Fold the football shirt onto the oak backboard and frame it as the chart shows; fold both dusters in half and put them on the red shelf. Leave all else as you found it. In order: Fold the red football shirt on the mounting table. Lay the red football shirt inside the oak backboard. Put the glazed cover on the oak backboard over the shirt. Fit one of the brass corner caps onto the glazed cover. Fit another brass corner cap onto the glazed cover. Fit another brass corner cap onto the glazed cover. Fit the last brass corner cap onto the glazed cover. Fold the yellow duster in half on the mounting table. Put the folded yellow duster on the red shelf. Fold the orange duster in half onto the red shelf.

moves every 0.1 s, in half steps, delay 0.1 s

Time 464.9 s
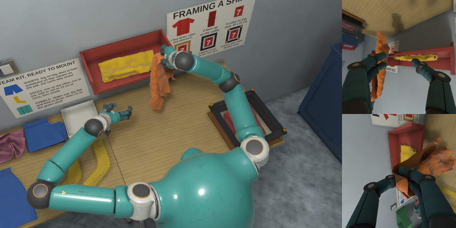C554 R492730501466557575524582448000t500498641i512508645m488507645e562747477 L443775463530550581406500535054t500536646i512465647m488465647e394743348

hold
hold
hold
hold
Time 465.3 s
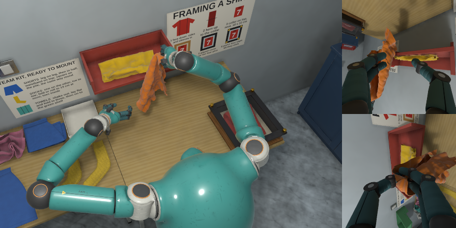C554 R492730501466557575524582448000t500498641i512508645m488507645e562747477 L443775463530550581406500535054t500536646i512465647m488465647e394743348

hold
hold
hold
hold
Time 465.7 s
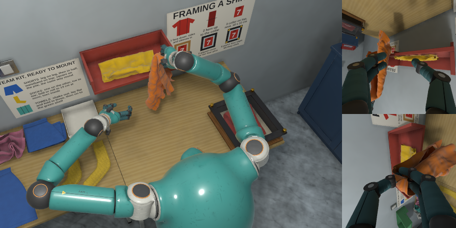C554 R492730501466557575524582448000t500498641i512508645m488507645e562747477 L443775463530550581406500535054t500536646i512465647m488465647e394743348

hold
hold
hold
hold
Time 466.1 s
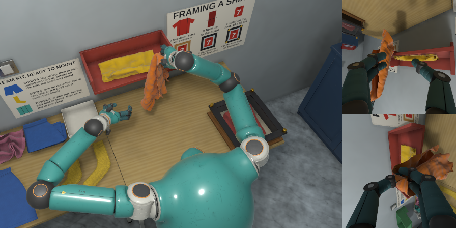C554 R492730501466557575524582448000t500498641i512508645m488507645e562747477 L443775463530550581406500535054t500536646i512465647m488465647e394743348

hold
hold
hold
hold
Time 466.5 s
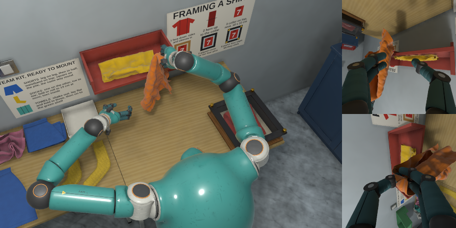C554 R492730501466557575524582448000t500498641i512508645m488507645e562747477 L443775463530550581406500535054t500536646i512465647m488465647e394743348

hold
hold
hold
hold
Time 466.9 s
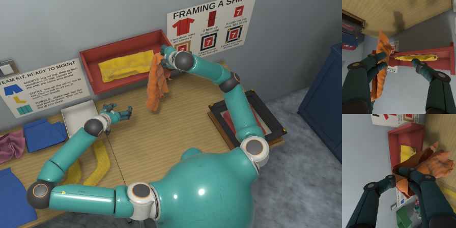C554 R492730501466557575524582448000t500498641i512508645m488507645e562747477 L443775463530550581406500535054t500536646i512465647m488465647e394743348

hold
hold
hold
hold
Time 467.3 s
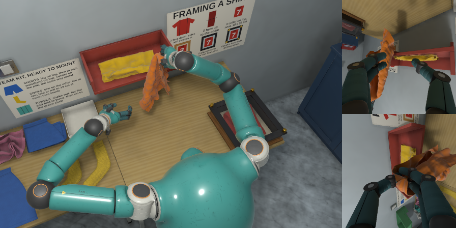C554 R492730501466557575524582448000t500498641i512508645m488507645e562747477 L443775463530550581406500535054t500536646i512465647m488465647e394743348

hold
hold
hold
hold
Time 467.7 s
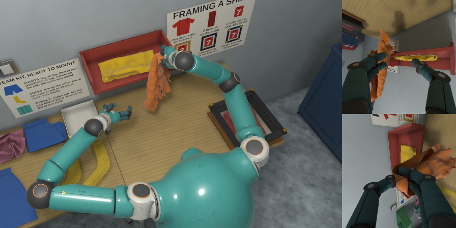C554 R492730501466557575524582448000t500498641i512508645m488507645e562747477 L443775463530550581406500535054t500536646i512465647m488465647e394743348

hold
hold
hold
hold
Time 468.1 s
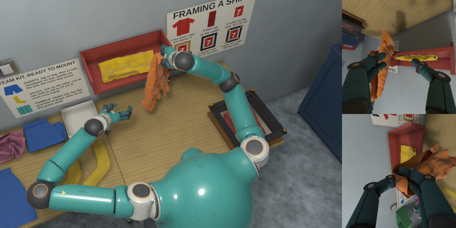C554 R492730501466557575524582448000t500498641i512508645m488507645e562747477 L443775463530550581406500535054t500536646i512465647m488465647e394743348

hold
hold
hold
hold
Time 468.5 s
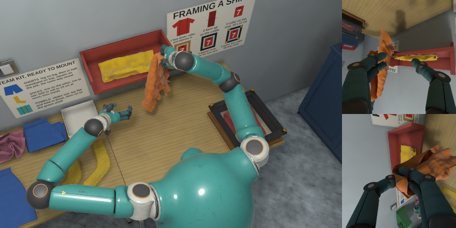C554 R492730501466557575524582448000t500498641i512508645m488507645e562747477 L443775463530550581406500535054t500536646i512465647m488465647e394743348

hold
hold
hold
hold
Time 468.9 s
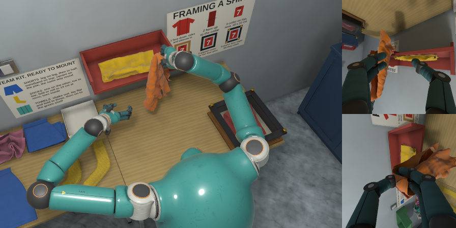C554 R492730501466557575524582448000t500498641i512508645m488507645e562747477 L443775463530550581406500535054t500536646i512465647m488465647e394743348

hold
hold
hold
hold
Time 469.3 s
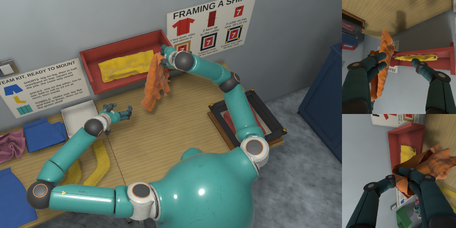C554 R492730501466557575524582448000t500498641i512508645m488507645e562747477 L443775463530550581406500535054t500536646i512465647m488465647e394743348

hold
hold
hold
hold
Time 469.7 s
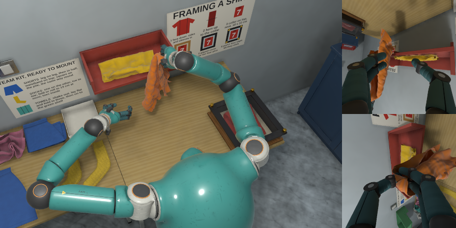C554 R492730501466557575524582448000t500498641i512508645m488507645e562747477 L443775463530550581406500535054t500536646i512465647m488465647e394743348

hold
hold
hold
hold
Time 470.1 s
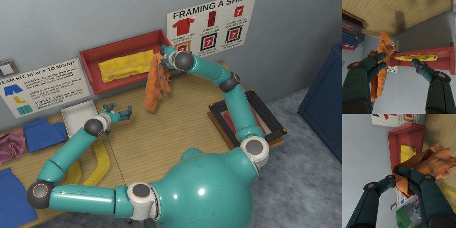C554 R492730501466557575524582448000t500498641i512508645m488507645e562747477 L443775463530550581406500535054t500536646i512465647m488465647e394743348

hold
hold
hold
hold
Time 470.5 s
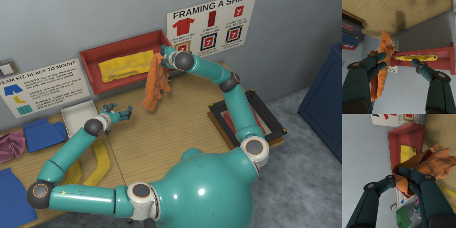C554 R492730501466557575524582448000t500498641i512508645m488507645e562747477 L443775463530550581406500535054t500536646i512465647m488465647e394743348

hold
hold
hold
hold
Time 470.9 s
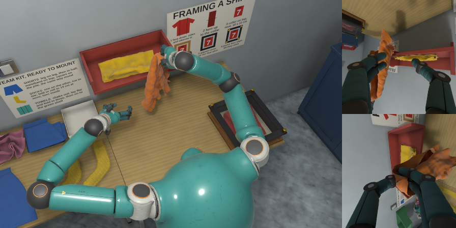C554 R492730501466557575524582448000t500498641i512508645m488507645e562747477 L443775463530550581406500535054t500536646i512465647m488465647e394743348

L516500498502500499500
L532498496504498499500t500499500i500501500m500501500
L545498496504496499500t500496499i500504499m500503499e499498516
L550498497506494498500t500497500i500503500m500503500
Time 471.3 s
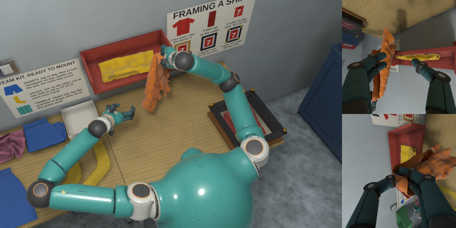C554 R492730501466557575524582448000t500498641i512508645m488507645e562747477 L447774462530548582406499534054t500536646i512465647m488465647e394743349

L560498500508494497500t500496499i500504499m500504499
L565498503508494497500t500497500i500503500m500503500
L571496511508494497500t500497500
L576496521510492497500t500493499i500506499m500505499
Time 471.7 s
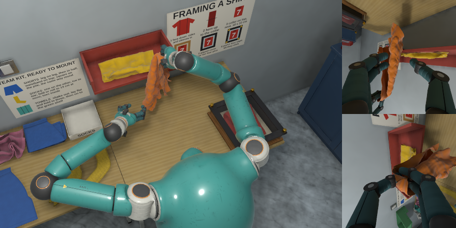C554 R492730501466557575524582448000t500498641i512508645m488507645e562747477 L461774463527544586405499530045t500532645i512470646m488469646e394747357

L576494528509494498500t500499500i500501500m500501500e515558606
L571494534506496498500t500496500i500504500m500504500e527568610
L564496535505496496500t500502501i500499501m500500501e537572602
L560494533505496496500t500501501m500499501e544568592
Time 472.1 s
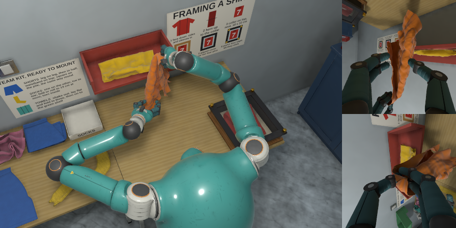C554 R492730501466558575524582448000t500498641i512508645m488507645e562747477 L477773469524539589404500526038t500528645i512473646m488472646e397759379

L553498530m500499500e548560577
L546498528503498500500e547550562
L538498521503498500500m500501500e543544550
L530500517502498499500e537540539
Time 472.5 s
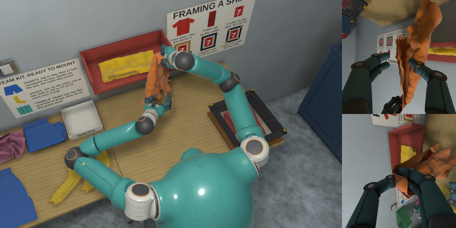C554 R492730501466557575524582448000t500498641i512508645m488507645e562746477 L488772476523537590403500525041t500529646i512472647m488472646e407772396

L517500512502498499500e522526523
hold
hold
hold
